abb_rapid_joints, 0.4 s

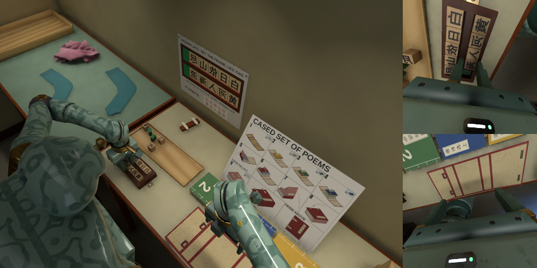R joints 115 59 -87 131 -115 119 -147, 383 -230 215, -1 0 -100, -1 -100 0, 110. L joints 72 68 -77 136 106 -106 12, 358 266 45, -1 0 -100, -100 -2 1, 29. Torso joints 244. Base. Camera 133 -392 994, 45 46 -77, 72 -69 1
T_ROB_R: MoveAbsJ [115.1,59.2,-87.1,131.1,-115.0,118.8,-146.8], vmax, fine, tool0;
T_ROB_R: g_MoveTo 110.0;
T_ROB_L: MoveAbsJ [72.3,67.9,-77.3,136.0,105.6,-106.3,12.1], vmax, fine, tool0;
T_ROB_L: g_MoveTo 28.8;
Set_torso [243.7];
Set_base [0.0,0.0,0.0];

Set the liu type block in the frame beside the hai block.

T_ROB_R: MoveAbsJ [115.1,59.2,-87.1,131.0,-115.0,118.8,-146.8], vmax, fine, tool0;
T_ROB_L: MoveAbsJ [78.3,69.0,-75.9,136.8,114.5,-110.5,17.7], vmax, fine, tool0;
T_ROB_L: g_MoveTo 34.9;
Set_base [0.0,0.1,0.0];
